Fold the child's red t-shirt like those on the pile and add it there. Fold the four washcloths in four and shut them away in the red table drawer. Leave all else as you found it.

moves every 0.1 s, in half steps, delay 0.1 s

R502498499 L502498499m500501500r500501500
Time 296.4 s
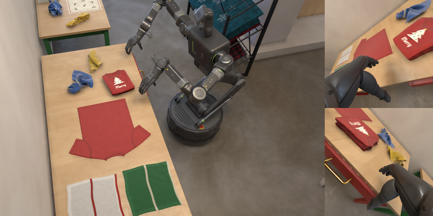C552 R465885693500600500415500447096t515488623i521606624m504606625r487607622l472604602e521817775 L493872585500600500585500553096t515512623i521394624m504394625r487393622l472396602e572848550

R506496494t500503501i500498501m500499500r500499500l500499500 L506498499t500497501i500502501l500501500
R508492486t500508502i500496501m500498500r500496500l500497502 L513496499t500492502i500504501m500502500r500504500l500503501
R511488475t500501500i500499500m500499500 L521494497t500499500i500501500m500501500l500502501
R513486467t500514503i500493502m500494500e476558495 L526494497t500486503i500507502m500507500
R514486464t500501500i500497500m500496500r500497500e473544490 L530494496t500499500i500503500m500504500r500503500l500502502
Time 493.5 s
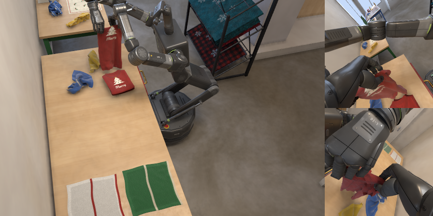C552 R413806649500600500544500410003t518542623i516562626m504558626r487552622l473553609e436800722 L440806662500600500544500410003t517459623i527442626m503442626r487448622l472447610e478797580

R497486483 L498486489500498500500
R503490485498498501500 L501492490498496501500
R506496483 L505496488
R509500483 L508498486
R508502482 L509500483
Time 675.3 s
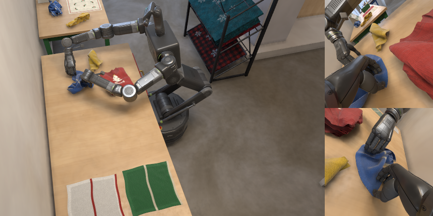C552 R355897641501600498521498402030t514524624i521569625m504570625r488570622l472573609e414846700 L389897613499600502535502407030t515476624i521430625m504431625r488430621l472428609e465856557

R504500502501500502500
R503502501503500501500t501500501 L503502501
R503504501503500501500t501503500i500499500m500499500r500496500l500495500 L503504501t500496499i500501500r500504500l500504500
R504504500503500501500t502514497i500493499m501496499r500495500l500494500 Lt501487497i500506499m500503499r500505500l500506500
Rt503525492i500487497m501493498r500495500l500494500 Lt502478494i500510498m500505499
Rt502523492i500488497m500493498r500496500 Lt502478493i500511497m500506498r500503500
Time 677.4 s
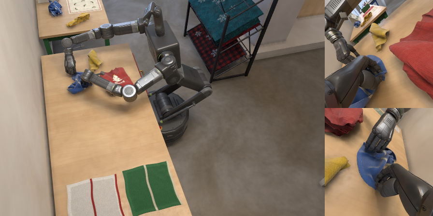C552 R356898641500600500522500402000t515545621i521558625m504554623r488554622l472556609e414846700 L389897613499600502535503406000t517455621i523440625m504441624r487443622l472442609e465856557

Rt504527485i499479491m501493497l500498500 Lt503474485i497520492m500510496
Lr500503499l501502500
Rl500499500 Lt503473485m500510496
Rm500492497r500499500l500499500 Li500521491
Rt504527485 Lm501510496r500502500l500501500
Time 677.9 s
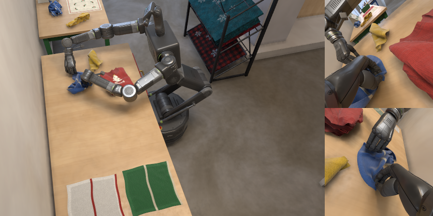C552 R355898641500600500522500402000t516546621i524555625m504554624r488552622l472554610e414846700 L389897613499600502535503406000t515455621i519440625m504442624r487445622l473444609e465856557

Ri495481492
Rt504527484m501491496r500499500l500499500
Rt504527484l500498500
Rt503528484m501490496r500498500
hold
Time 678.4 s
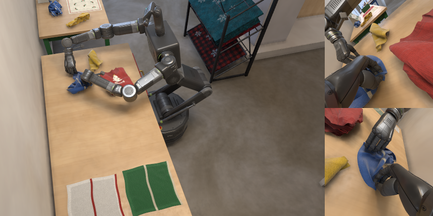C552 R355897641500600500521500402000t517547621i527554625m504554624r488551622l472552610e414846700 L389897613499600502535503407000t517455621i523441625m504442625r487446622l472445609e465856557

hold
Rt503528483i492482492m500490495
R504500502l501499500 L503500501
R506496503500504500500 L502496499
R509490504500506500500t503529483i492482491 L502488499
R510480506500510500500m501490495r500499500 L502480499
R512472505500512500500 L501472502m500511495
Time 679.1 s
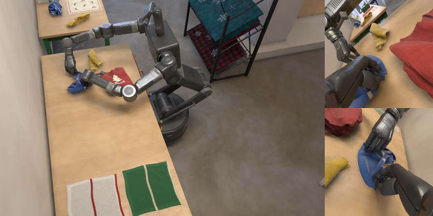C552 R356897641500600500519500402000t516547621i526554625m504553625r488549622l473551610e414846705 L389896613499600502535502407000t517455621i523441625m504442625r487446622l472445609e465856557

R512470505500514500500i494480491 L500470500
R513472502500512500500 L500472500r500501500
R511472503500512500500i495480490 L500474500t503472484
R511474503500512500500i498478489 L500476500
R509478504500510500500 L500478500
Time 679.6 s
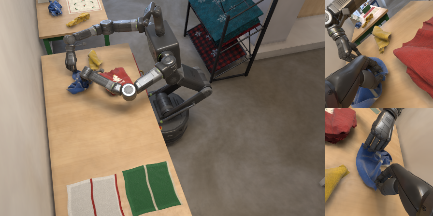C552 R358891641500600500509500400000t515549621i521555626m503553625r488548622l473551609e413845712 L388891613499600502535502407000t517455621i523441625m503442625r487446622l472445609e464853557

R508486502500506500500 L503484501
L503492501
hold
hold
hold
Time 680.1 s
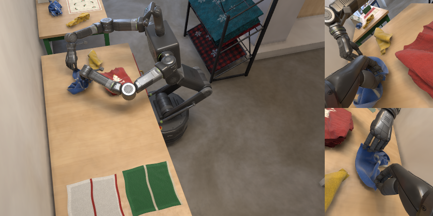C552 R359888642500600500504500400000t515548621i523555626m504553625r488548622l473551609e413845716 L388888613499600502536502407000t517455621i523441625m503442625r487447622l472445609e464852557

hold
R505496497
Re500494496
hold
L503498498
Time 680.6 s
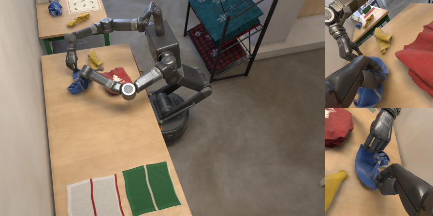C552 R359888641500600500505500400000t515548621i523555626m504553625r488548622l473551609e413844716 L388888613499600502535502407000t517455621i523441625m503442625r487447622l472445609e464852557

hold
hold
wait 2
R504488502498504501500 L501488497501496502500
R505476504496508500500 L497476495501492502500
R507458508494514501500 L495458491504486502500
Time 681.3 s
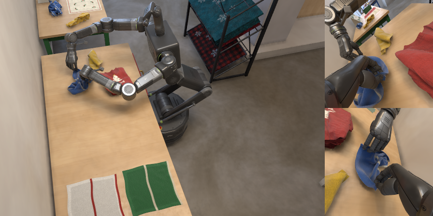C552 R360887642500600500503500400000t515548621i523555626m504553625r488548622l473551609e413844717 L388887612499600503537503407000t517455621i523441625m503442625r487447622l472445609e464852557

R510448508493516500500 L496448489506482503500e505476485
R510442508491518501500 L494442485506478503500
R510442508491518501500 L494442485506478503500
R510440508491518501500 L494442485506478503500
R511440510491518501500e506476534 L496440486505480504500
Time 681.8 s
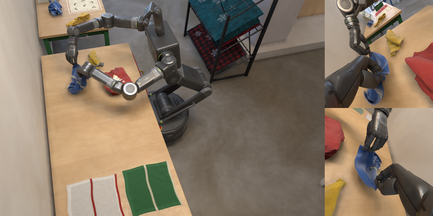C552 R361873644499600492488492401000t515548621i523555626m504553625r488548622l473551609e414840727 L386873609496600507553509416000t517454621i523441625m503442625r487446622l472445609e467846553

R512442509491518501500 L496442486506480506500
R513440511490518503500 L496440486507480508500
R513442511489516504500 L498442485510480508500
R512442512489516504500 L497440483510480508500
R512444512489516502500 L498442485510482508500
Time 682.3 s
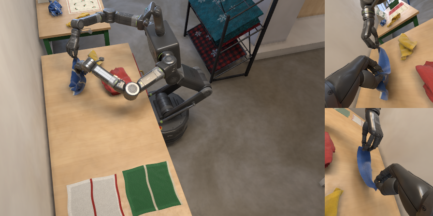C552 R364859646495599484474483405000t515548621i523555626m504553625r488548622l473551609e416835736 L384859605488599512566517426000t517454621i524441625m503442625r487446622l472445609e470841548

R513442511489516502500 L498442485507482508500i496521491
R513440511489516504500e511478526 L499442487507480508500e513476486
R512442509489514504500e510476524 L500442488507480508500e514476487
R511442510489514504500 L502442487508480509500i502522491e514478487
R510442508489516504500 L505442488508482509500e514482487
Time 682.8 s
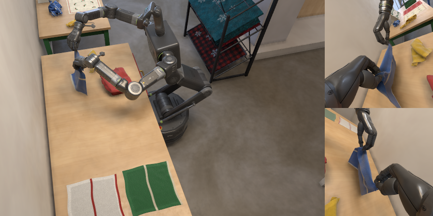C552 R366845648490596476462473411000t515548621i523555626m504553625r488548622l473551609e419830743 L383845602479597516575526439000t515454621i519440625m503442625r487446622l472445609e473836545

R511440507490516506500 L507442492508482509500
R511442507490516506500 L508442490507484512500r501502499l500501500
R510438508490516506500 L507440492507484512500m501512495
R508440507490516506500 L507440492507484512500
R508440507488514507500 L507440492506482510500
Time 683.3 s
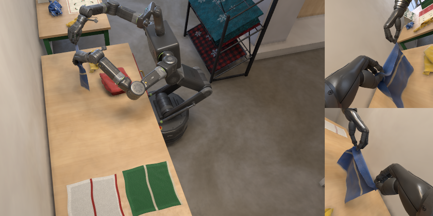C552 R367831649481593469452464420000t515549621i523555626m504553625r488548622l473551609e421825747 L384831600468593518580537452000t516453621i527443625m503442625r488447622l472446609e476832542

R508444507488514507500 L507444492506482510500
R507452508491512505500 L505452493505486509500
R505464504495510503500 L506464494504490507500
R502478503498506504500 L503478494
hold
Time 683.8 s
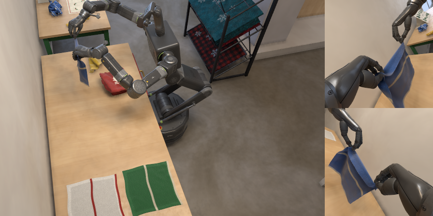C552 R368821650475590464447456428000t515549621i523555626m504553625r488548622l473551609e423822749 L384821599460590519582544462000t516453621i527443625m503441626r488446622l472446609e478828542

L502498496
hold
hold
hold
hold
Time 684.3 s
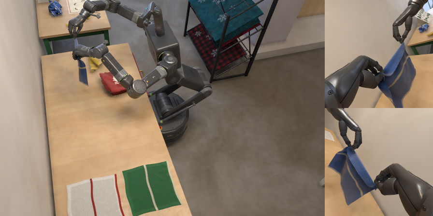C552 R368821650474590464447456428000t515549621i523555626m504553625r488548622l473551609e423822749 L384821599460590519582544462000t516453621i527443625m503441626r488446622l472446609e478828542

hold
hold
hold
hold
hold
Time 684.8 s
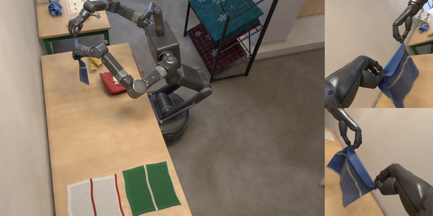C552 R368821650474590464447456428000t515549621i523555626m504553625r488548622l473551609e423822749 L384821599460590519582544462000t516453621i527443625m503441626r488446622l472446609e478828542

hold
hold
hold
hold
hold
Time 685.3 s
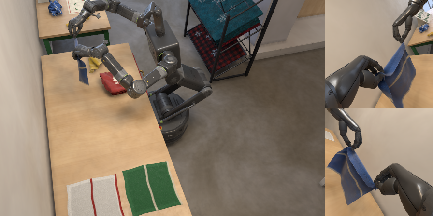C552 R368821650474590464447456428000t515549621i523555626m504553625r488548622l473551609e423822749 L384821599460590519582544462000t516453621i527443625m503441626r488446622l472446609e478828542

hold
hold
hold
hold
hold
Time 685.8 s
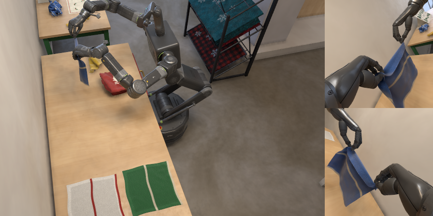C552 R368821650474590464447456428000t515549621i523555626m504553625r488548622l473551609e423822749 L384821599460590519582544462000t516453621i527443625m503441626r488446622l472446609e478828542

hold
hold
hold
hold
hold
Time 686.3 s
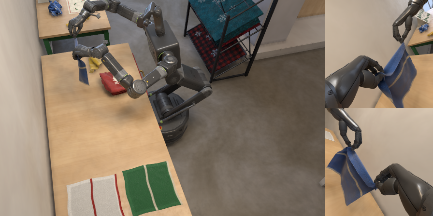C552 R368821650474590464447456428000t515549621i523555626m504553625r488548622l473551609e423822749 L384821599460590519582544462000t516453621i527443625m503441626r488446622l472446609e478828542

hold
hold
hold
hold
hold
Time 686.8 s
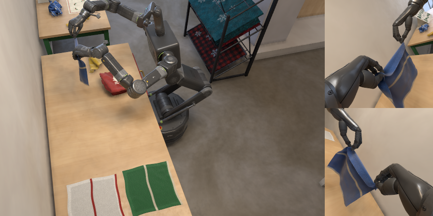C552 R368821650474590464447456428000t515549621i523555626m504553625r488548622l473551609e423822749 L384821599460590519582544462000t516453621i527443625m503441626r488446622l472446609e478828542

hold
hold
hold
hold
hold
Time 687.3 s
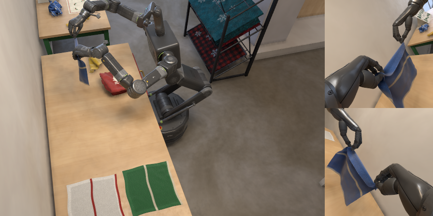C552 R368821650474590464447456428000t515549621i523555626m504553625r488548622l473551609e423822749 L384821599460590519582544462000t516453621i527443625m503441626r488446622l472446609e478828542

hold
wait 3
B500502500
B500509500
B500518500
B500528499
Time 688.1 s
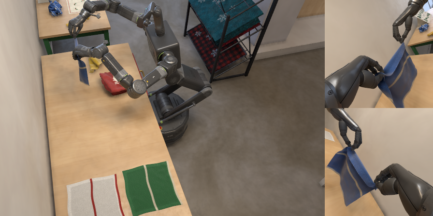C552 R368821649474590464447456428000t515549621i523555626m504553625r488548622l473551609e423822748 L384821599460590518582544462000t516453621i527443625m503441626r488446622l472446609e478828540

B500536499
B500544499
L501500495500498500500 B500551500
B500557499
B500562499
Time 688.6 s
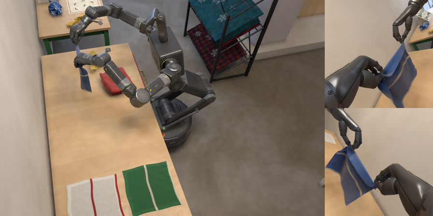C552 R376821627474590464447456428000t515549621i523555626m504553625r488548622l473551609e431822723 L391821576460590519582544463000t516453621i527443625m503441626r488446622l472446609e486828515

B500566499
B500569499
B500570499
B500571499
B500570499
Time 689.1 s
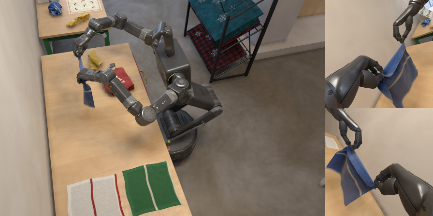C552 R386821593474590464446456428000t515549621i523555626m504553625r488548622l473551609e443822688 L402821543460590519582544462000t516453621i527443625m503441626r488446622l472446609e496828481

B500567499
B500564499
B500561499
B500555499
B500549500
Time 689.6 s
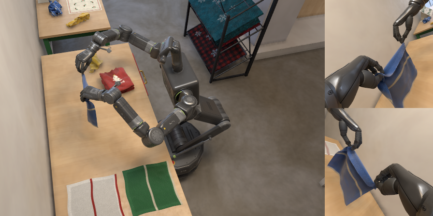C552 R396820563473590465446456428000t515549621i523555626m504553625r488548622l473551609e451822663 L411821513460590519581544462000t516453621i527443625m503441626r488446622l472446609e504828455

B500541500
B500533499
B500524499
B500515500
hold
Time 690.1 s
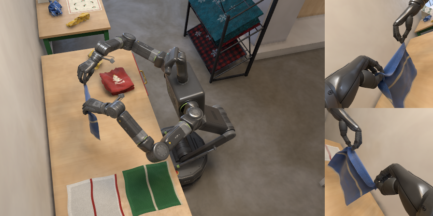C552 R402820543473590465446456428000t515549621i523555626m504553625r488548622l473551609e457822642 L417821492460590519581544462000t516453621i527443625m503441626r488446622l472446609e510828434

hold
hold
hold
hold
hold
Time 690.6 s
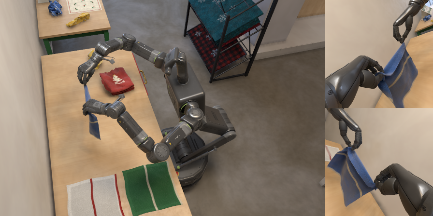C552 R402821544474590464446456429000t515549621i523555626m504553625r488548622l473551609e457822642 L417821493460590519581544462000t516453621i527443625m503441626r488446622l472446609e510828434

R503498498500500500500 L503498498500500500500
R503498501 L503498501
hold
hold
hold
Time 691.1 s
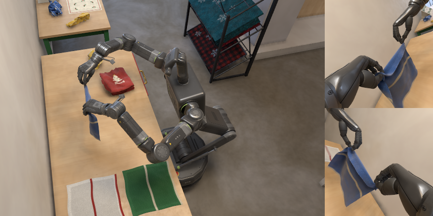C552 R402820543473590464446455429000t515549621i523555626m504553625r488548622l473551609e457822642 L417820493460590519581544462000t516453621i527443625m503442626r488446622l472446609e510828434

hold
R513502502 L513506499
R524508502502500499500 L525516499
R538512501503500498500 L539528500498498497500
R546518499 L548534500
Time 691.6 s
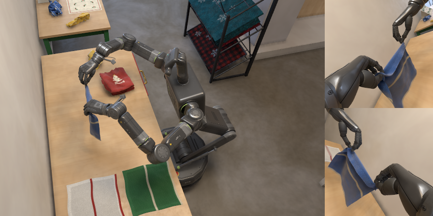C552 R405821543474590464446456429000t515549621i523555626m504553625r488548622l473551609e458823643 L420822493460590519581544462000t516453621i527443625m503442626r488446622l472446609e512830431

R546520499505498497500 L548538500498500497500
R541524499505498497500 L543540498498500497500
R534524499505498497500m501490495 L537540499497500495500
R530524499 L531540498497498495500
R525524499503500498500 L525538499497498495500
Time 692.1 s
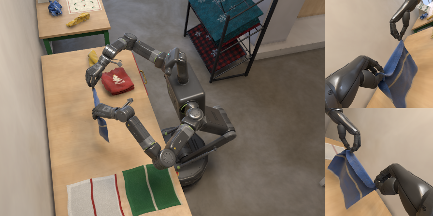C552 R414826542476591467446459427000t515549621i523555626m503553625r488548622l473551609e460824646 L430832493463591517583541462000t516453621i527443625m503442626r488446622l472446609e519834427

R519526501505500497500 L520538498
R512528500 L513536499497500495500
R506528499505498497500 L508536498497500495500
R499530498507498496500 L501538497496500493500
R492532498509500495500e496500493 L494536497498500492500e497504502
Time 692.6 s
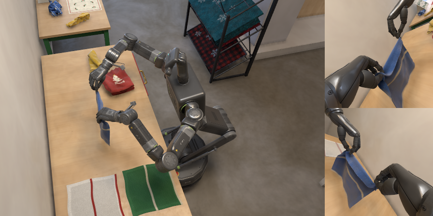C552 R418832542477592469445462426000t515549621i523555626m503553625r488548622l473551609e460825646 L433839493465592516584538462000t516453621i527443625m503442626r488446622l472446609e521837425

R486534496509500495500 L488534495497500490500
R484532496507500496500 L483532494495500491500
R481530495507500496500 L482530492495500491500
R478526494507500496500 L478528490496500493500
R475524494507500496500 L476524491497500495500
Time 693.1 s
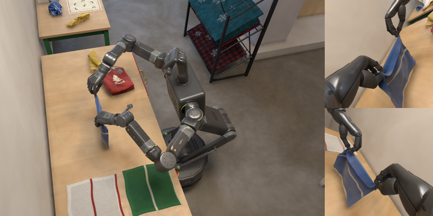C552 R414840541481595474444468424000t515549621i523555626m503553625r488548622l473551609e458826644 L430847492471595513586532461000t516453621i527443625m503442626r488446622l472446609e519838427

R473522493505500497500 L473524490497500495500
R470520492505500497500 L471522489497498495500
R470518492505500497500 L470520488497500495500
R470518492505500497500 L470520488497500495500
R470520492505500497500 L471520489497500495500
